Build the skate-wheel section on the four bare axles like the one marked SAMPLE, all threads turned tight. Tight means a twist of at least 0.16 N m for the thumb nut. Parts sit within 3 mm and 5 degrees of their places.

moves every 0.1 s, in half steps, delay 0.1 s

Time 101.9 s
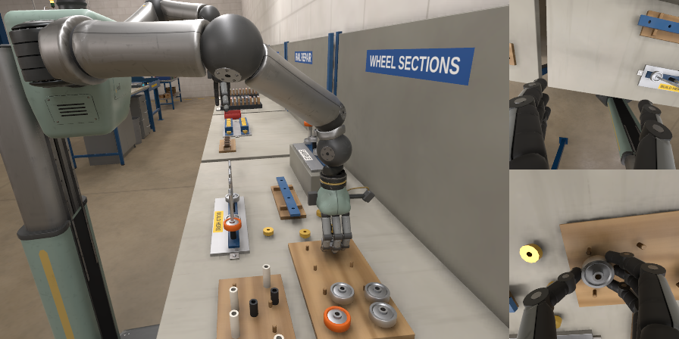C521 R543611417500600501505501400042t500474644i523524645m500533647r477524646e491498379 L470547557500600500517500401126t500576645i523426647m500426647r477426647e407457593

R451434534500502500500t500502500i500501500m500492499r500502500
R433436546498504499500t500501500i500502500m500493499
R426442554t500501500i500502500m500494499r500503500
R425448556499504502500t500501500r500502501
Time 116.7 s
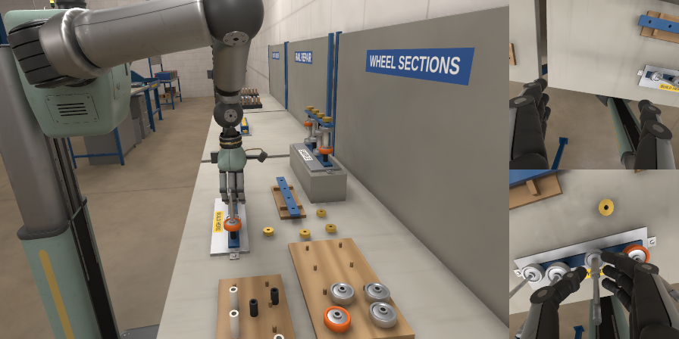C521 R486592450500600500491500400029t500477645i523522646m500523647r477522646e492483387 L470547557500600500517500401126t500576645i523426647m500426647r477426647e408457593

R555430462t500493500i500507500r500507500
R554448438500502500500e475464440
R548470416500504500500m500501500
R540488402
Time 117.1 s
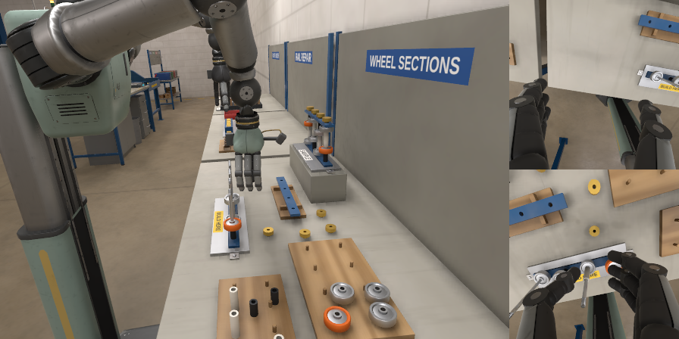C521 R498581438500600500488500401040t500470645i523528646m500528647r477528646e486475373 L470547557500600500517500401126t500576645i523426647m500426647r477426647e408457593

R530502396500504500500
R524510395500504500500
R518516397500504500500e461512428
R515520394498506499500e458512433
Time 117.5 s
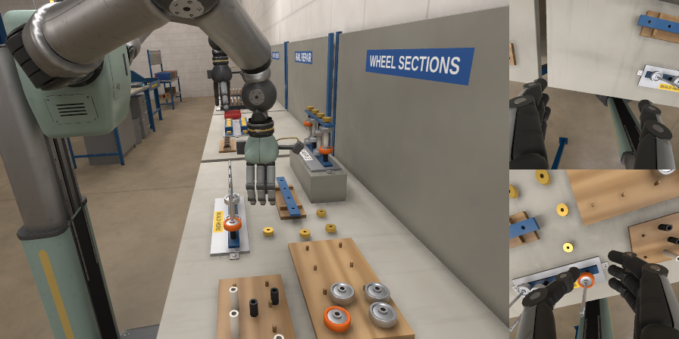C521 R504583416500600501486501401041t500470645i523529646m500528647r477528646e478477355 L470546556500600500517500401126t500576645i523426647m500426647r477426647e408457593

R511520394498506499500e456524434
R508522395500506500500e449538429
R506522396500506500500e450540438
R503522393e448530446
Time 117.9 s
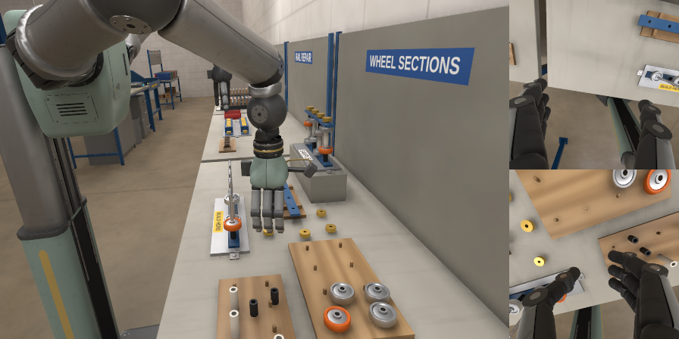C521 R506588393500600501481501402041t500470645i523529646m500528647r477528646e466484339 L470547556500600500517500401126t500576645i523426647m500426647r477426647e408457593

R502522395498504499500e447526450
R499522396498506499500e447536455
R498520395500506500500
R496520393500504500500
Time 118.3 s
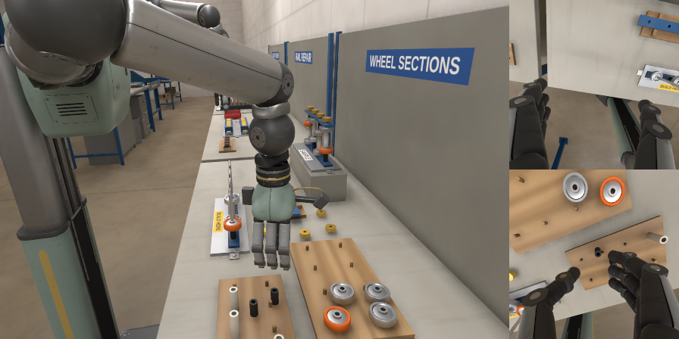C521 R507593370500600501478501403041t500470645i523529646m500528647r477528646e453491329 L470546556500600500517500401126t500576645i523426647m500426647r477426647e408457593

R495520396
R492520397498504499500
R492516408
R494510426
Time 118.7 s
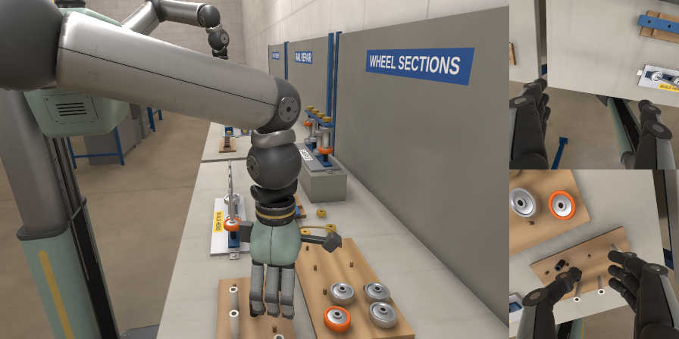C521 R506598347500600500475500403041t500470645i523529646m500528647r477528646e443495323 L470546556500600500517500401126t500576645i523426647m500426647r477426647e408457593

R495506455
R497502481
hold
hold
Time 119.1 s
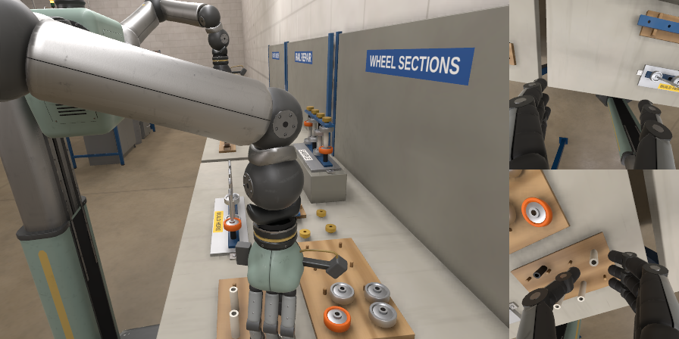C521 R506599341500600500475500403041t500470645i523529646m500528647r477528646e441496322 L470546556500600500517500401126t500576645i523426647m500426647r477426647e408457593

hold
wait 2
R498496504
hold
R498496504
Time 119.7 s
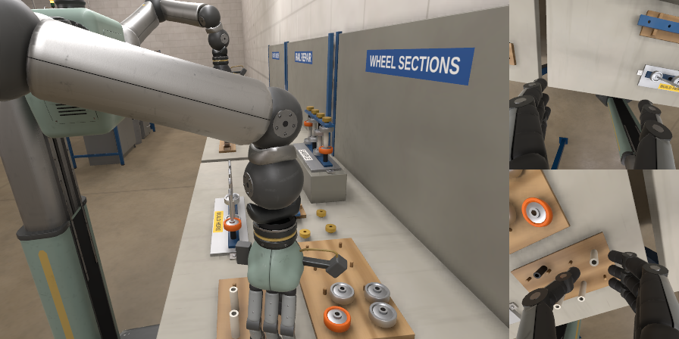C521 R506598341500600500475500403041t500470645i523529646m500528647r477528646e441496322 L470546556500600500517500401126t500576645i523426647m500426647r477426647e408457593

hold
hold
R497522501t500502500i500499501m500498500r500499501
R497544501t500506500i500495501m500494500r500495501
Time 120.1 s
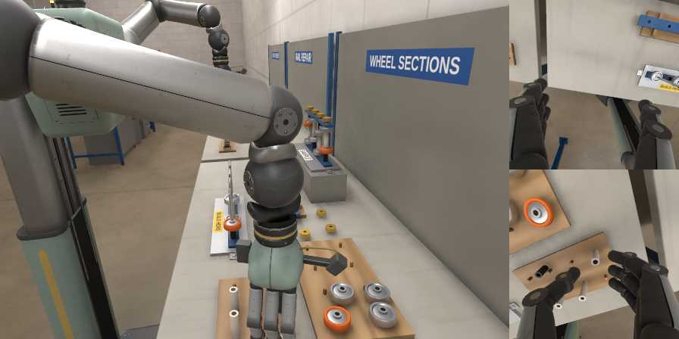C521 R506599342501600500475500403041t500470645i523529646m500528647r477528646e442496322 L470546556500600500517500401126t500576645i523426647m500426647r477426647e408457593

R496544498t500509500i500492500m500491500r500492500e517514507
R498530499t500511500i500489500m500489500r500489500e511514505
R497518501t500505500m500494500r500494500e509510504
R497506503t500505500m500494500r500494500
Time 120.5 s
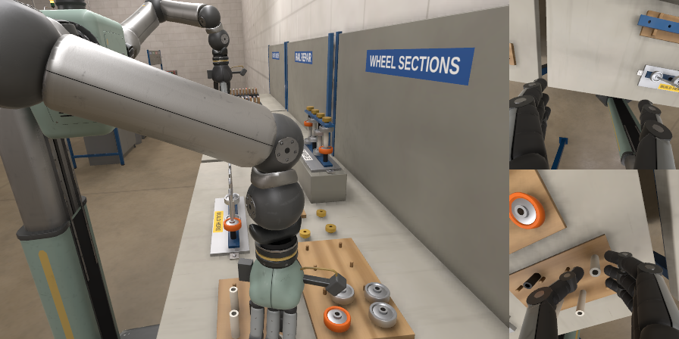C521 R506608341500600500475500403023t500479645i523520647m500519647r477520647e444499323 L470546556500600500517500401126t500576645i523426647m500426647r477426647e408457593

Rt500502500i500499500m500499500r500499500
R497498501t500510497i500496498m500495498r500495498
Rt500502500i500498500m500498500r500498500
Rt500504499i500497499m500497499r500498499
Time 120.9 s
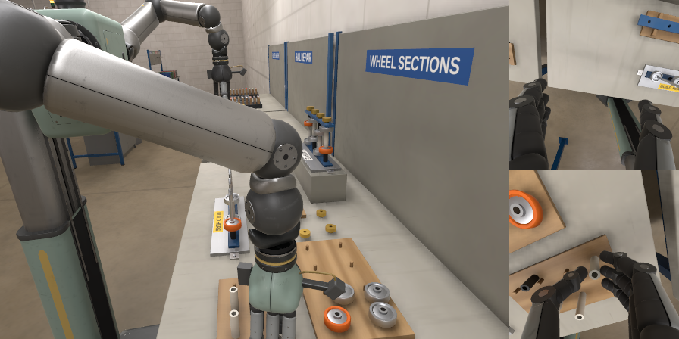C521 R506608342500600500475500403014t500484644i523516646m500515646r477516646e444499323 L470546556500600500517500401126t500576645i523426647m500426647r477426647e408457593

R497494501t500510496i500494498m500493498r500494498
R497488501t500518492i500490497m500489496r500490497
R498476499t500515493i500492497m500490496r500492497
R498462506t500511495i500495499m500488496r500495499
